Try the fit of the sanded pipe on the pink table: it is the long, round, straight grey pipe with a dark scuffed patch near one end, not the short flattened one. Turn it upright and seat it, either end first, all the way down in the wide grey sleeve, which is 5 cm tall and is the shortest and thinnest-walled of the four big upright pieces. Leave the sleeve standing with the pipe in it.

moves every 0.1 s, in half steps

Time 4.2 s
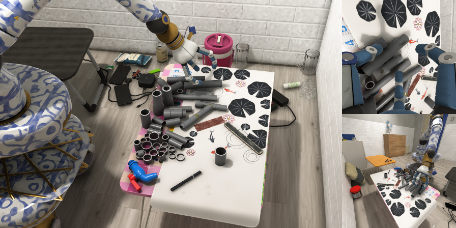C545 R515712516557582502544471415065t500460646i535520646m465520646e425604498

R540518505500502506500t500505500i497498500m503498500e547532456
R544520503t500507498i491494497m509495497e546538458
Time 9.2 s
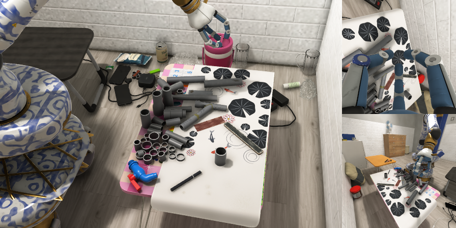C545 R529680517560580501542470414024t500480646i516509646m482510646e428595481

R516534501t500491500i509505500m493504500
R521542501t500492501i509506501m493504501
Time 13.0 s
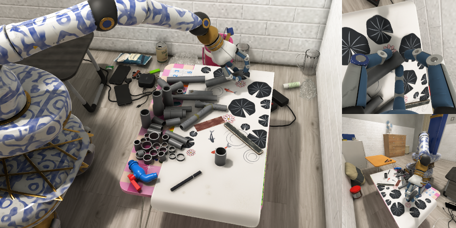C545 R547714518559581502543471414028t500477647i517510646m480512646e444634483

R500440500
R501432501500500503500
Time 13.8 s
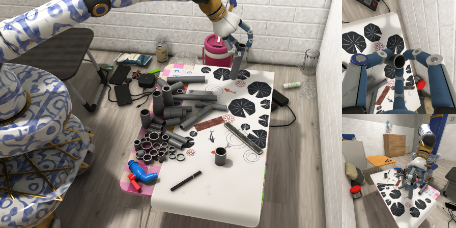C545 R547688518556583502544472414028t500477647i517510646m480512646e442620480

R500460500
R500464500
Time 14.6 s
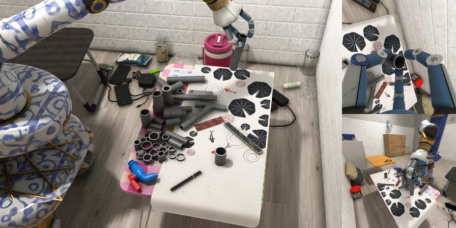C545 R547680518556583502544472414028t500477646i517510646m480512647e441617479

Rm503497499
R497500489t500503499i498499499m505496498
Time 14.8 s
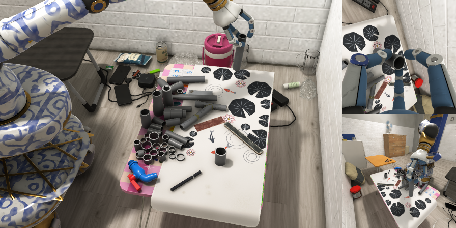C545 R547680518556583502544472414028t500477646i517510646m480511647e441617479

R492498473
R488496458t500504499
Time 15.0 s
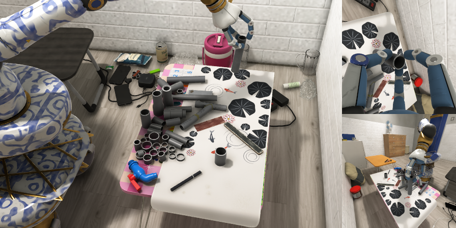C545 R546680514556583501543472414027t500477646i516509645m481511647e440614477

R483496442
R479494427500504500500
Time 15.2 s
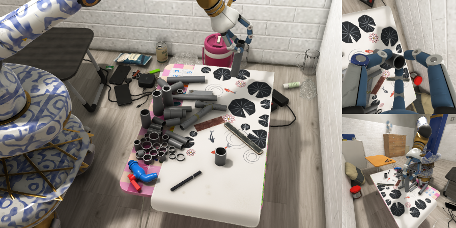C545 R544679507557582501543472414026t500477647i516509645m481511647e439609472

R474494414499506499500e475440457
R471494406499506499500e471440458
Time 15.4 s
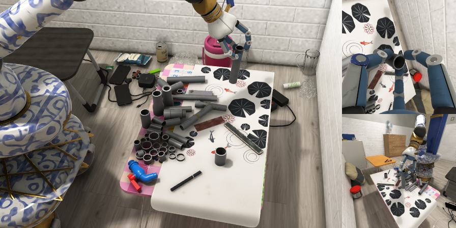C545 R541679497557582499541471413026t500477647i516510645m481511647e437602468

R469494399500506497500e471444455
R472496399500506497500e471454455
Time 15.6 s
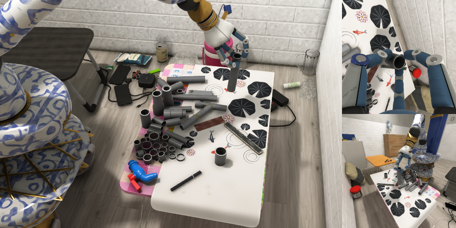C545 R538678486559581498538471412026t500477647i516510645m481511647e433596463

R471496397499506499500e471460458
R471494397499508499500
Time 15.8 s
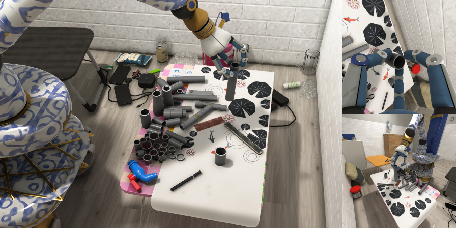C545 R535678475559580497536470412026t500477647i516510645m481511647e430591458

R472494399500508497500
R474496406499506499500
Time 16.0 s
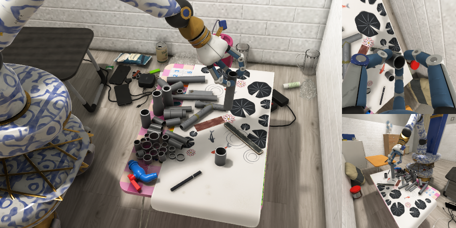C545 R532678463560580495533469411026t500477647i516510645m481511647e427588454

R474496414499506499500
R478500424499506499500
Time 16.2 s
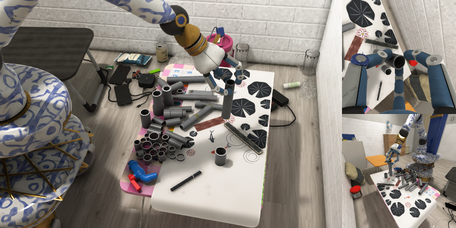C545 R529677455561579493531469410026t500477647i516510645m481511647e424585450

R481502430499506499500
R485504441499504499500
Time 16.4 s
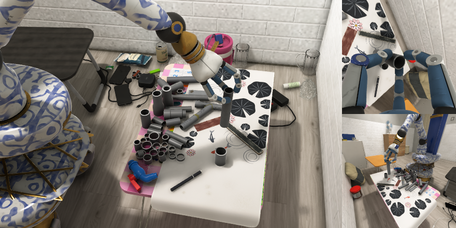C545 R528678447561579492529468410026t500477647i516510645m481511647e423584447

R485504449499504499500
R486506454
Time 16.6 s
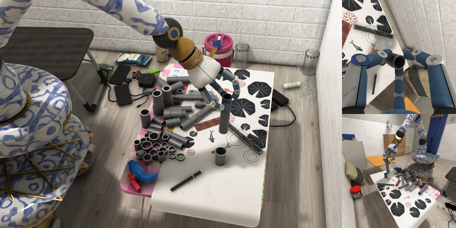C545 R526678442561578490527468409026t500477647i516510645m481511647e422583445

R488508461501502499500
R491506466501502499500
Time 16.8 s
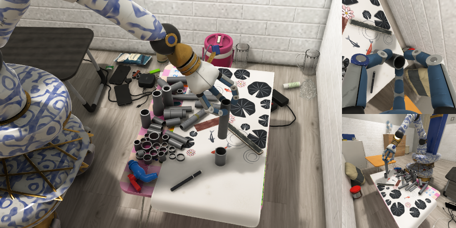C545 R525679437562578490526468409026t500477647i516510645m481511647e421583442

R492506473
R492504479
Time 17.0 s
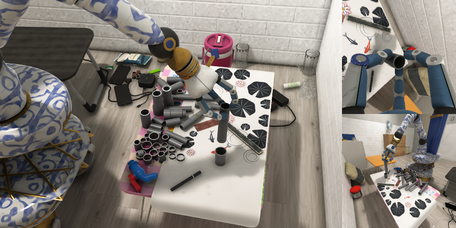C545 R524680435562578490526468409026t500477647i516510645m481511647e421583441

R495502482
R497502486
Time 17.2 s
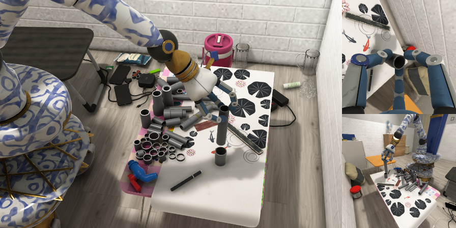C545 R524680433562578490526468409026t500477647i516510645m481511647e420583439

R497502489
R497500492
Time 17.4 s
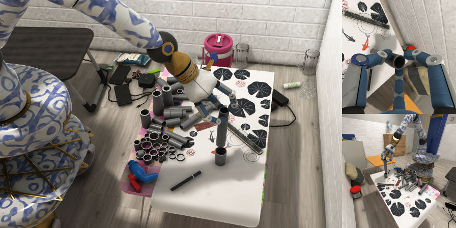C545 R523680432562578490526468409026t500477647i516510645m481511647e420583439

R498500493
hold
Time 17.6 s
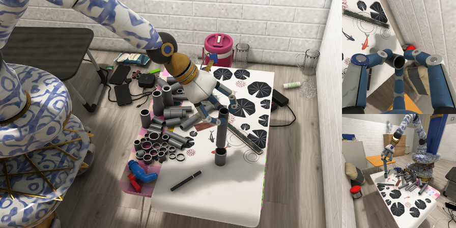C545 R523680431562578490526468409026t500477647i516510645m481511647e420583438

hold
R499504499
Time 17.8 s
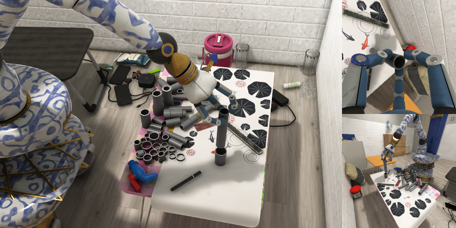C545 R523680431562578490526468409026t500477647i516510645m481511647e420583438

R498508496500500497500
R498510496
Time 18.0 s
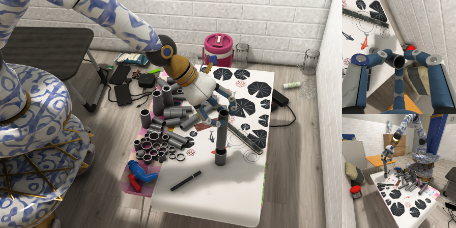C545 R523682431563577490526467409026t500477647i516510645m481511647e420583439

R498508496
R498508496
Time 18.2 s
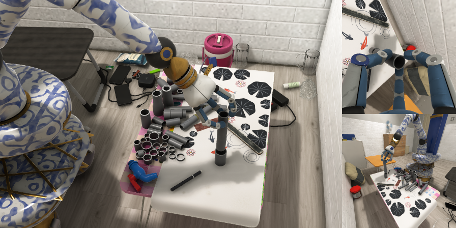C545 R523683430563577490526467409026t500477647i516510645m481511647e421583439

R500506497500502497500
R499504499
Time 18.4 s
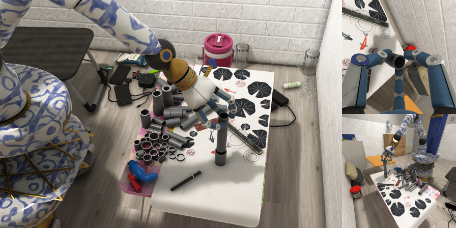C545 R523683430564576490525467409026t500477647i516510645m481511647e421584440

R499502499500500500500
hold
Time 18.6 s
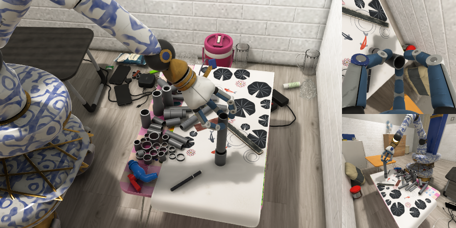C545 R523683430563577490525467409026t500477647i516510645m481511647e421584441

hold
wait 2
R500502500
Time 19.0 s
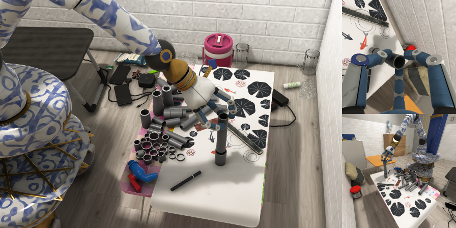C545 R523683430563577490525467409026t500477647i516510645m481511647e421584441

R501506499
R501508499
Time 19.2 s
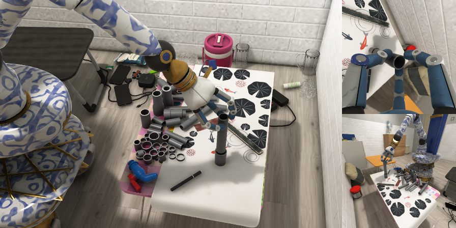C545 R523684430563577490525467409026t500477647i516510645m481511647e422584441

R500506500
R500506500
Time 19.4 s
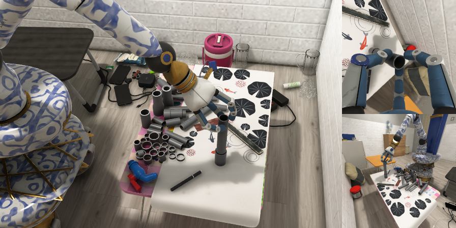C545 R523685430563577490525467409026t500477647i516510645m481511647e422584441

R500508500
R500506500
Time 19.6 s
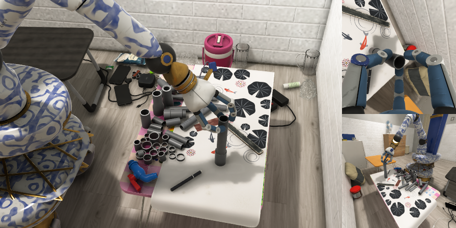C545 R523686429563577490525467409026t500477647i516510645m481511647e423585442

hold
hold
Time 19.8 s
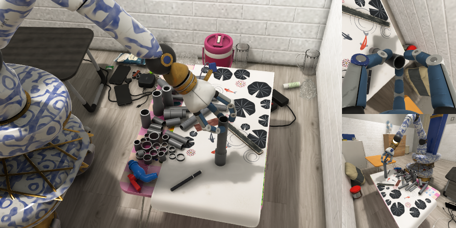C545 R523686430563577490525467409026t500477647i516510645m481511647e423585442

R500502500
R500504500
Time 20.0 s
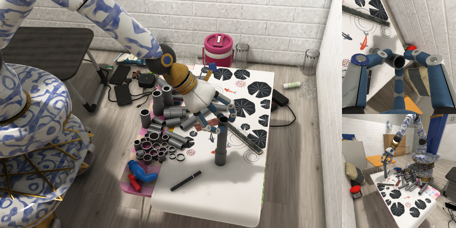C545 R523687430563577490525467409026t500477647i516510645m481511647e423585442

R500508500
R499510499
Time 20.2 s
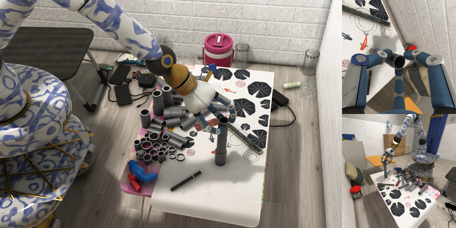C545 R523688430563577490525467409026t500477647i516510645m481511647e424585443

R499510499
R499510501
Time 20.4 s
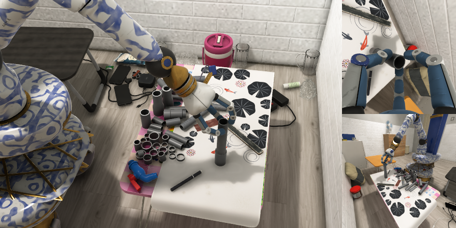C545 R523689429563577490525467409026t500477647i516510645m481511647e424586443

R499510501
R500510500
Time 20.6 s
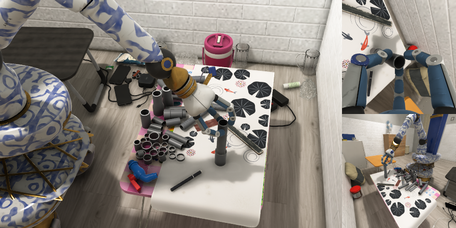C545 R523690430563577490525467409026t500477647i516510645m481511647e425586444

R499510499
R500510500
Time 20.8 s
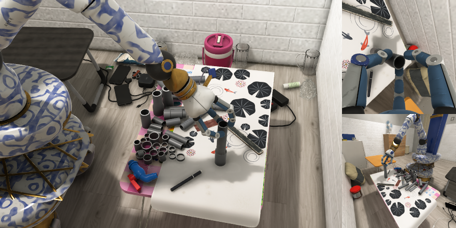C545 R523691430564577490525467409026t500477647i516510645m481511647e426587445

R500510500
R500510500
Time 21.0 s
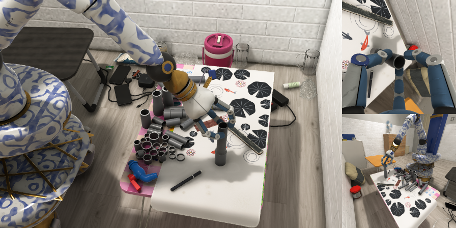C545 R523692429563577490525467409026t500477647i516510645m481511647e426588446

R499510501
R499510501
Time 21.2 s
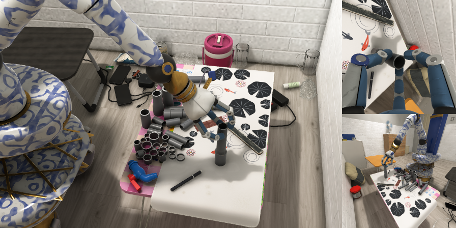C545 R523693430563577490525467409026t500477647i516510645m481511647e427588447

R499508499
R500508500
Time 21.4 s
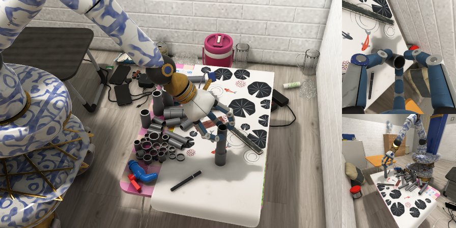C545 R523694430564577490525467409026t500477647i516510645m481511647e427589447

R500510500
R500510500
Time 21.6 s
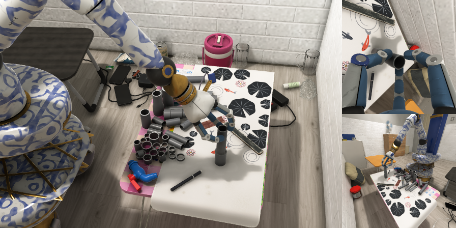C545 R523695430564577490525467409026t500477647i516510645m481511647e428589448

R500510500
R500510500
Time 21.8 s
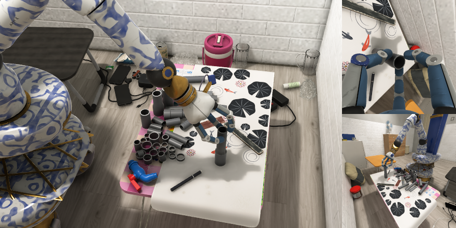C545 R523697430564577490525467409026t500477647i516510645m481511647e429590449

R500510500
R500510500e506506503
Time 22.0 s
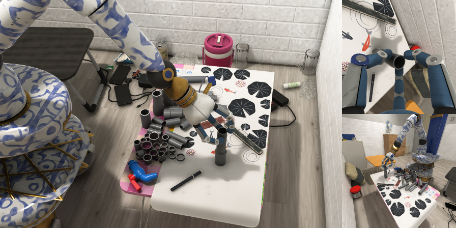C545 R523698430564577490525467409026t500477647i516510645m481511647e430591450

R499508499e504504501
R499506499e503504500
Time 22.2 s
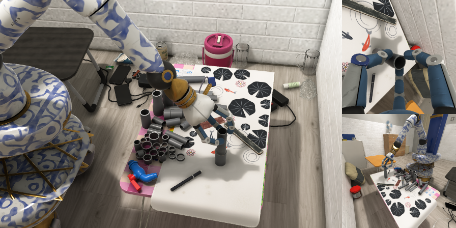C545 R523698430564576490525467409026t500478646i516510645m481512646e430591450

R500500500
hold
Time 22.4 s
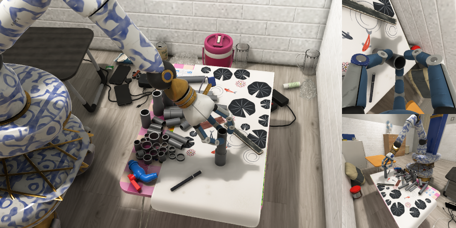C545 R523698430564576490525467409026t500478646i516510645m481512646e430591449

hold
R500500500
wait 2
Rt500502499m503496498
R500498500t500501500i500499500m501498499
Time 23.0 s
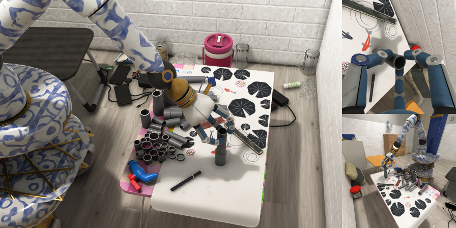C545 R523698430564577490525467409026t500478646i516510645m481512646e430591449

Rt500499500i501500500m499500500
R500496500t500499500i501501500m499501500
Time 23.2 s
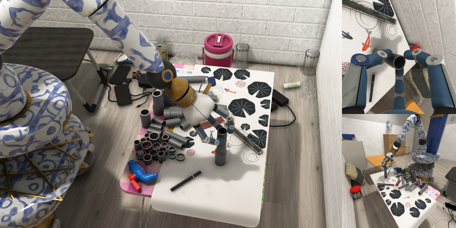C545 R523698430564577490525467409027t500477647i517509645m481512646e430591449

Rt500498500i502502500m499501500
R500494500t500498500i503502500m498501500
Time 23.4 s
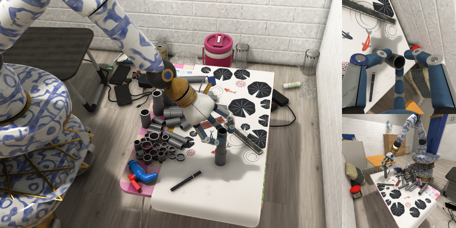C545 R523697430564577490525467409029t500476647i517510645m480513647e429591449

R500488500t500496500i505503500m496502500
R500482500t500490500i510506501m491504500
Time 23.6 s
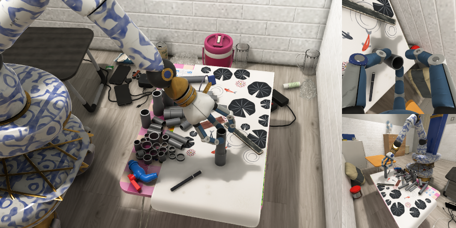C545 R523696430564577490525467409033t500474647i519511645m479514646e429590449

R500474500t500486500i514508501m487506500
R499464499t500483500i517510501m484508500
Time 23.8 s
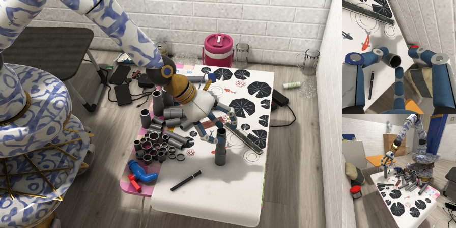C545 R523694430564577490525467409048t500467647i526515646m473516647e427589447

R489454500t500482500i518510501m483509500
R480450503t500482500i518510500m483510500
